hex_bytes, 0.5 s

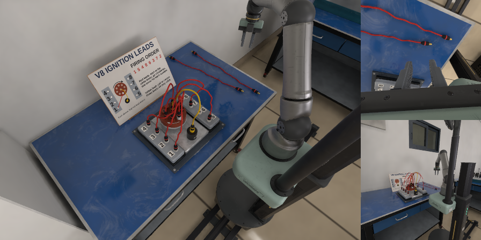R 349 713 975, -3 97 -26, 94 -6 -33, 31. Base. Camera 1768, 0 82 57, 100 0 0

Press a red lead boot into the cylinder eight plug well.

7CD972A396B35C443AA74800800800
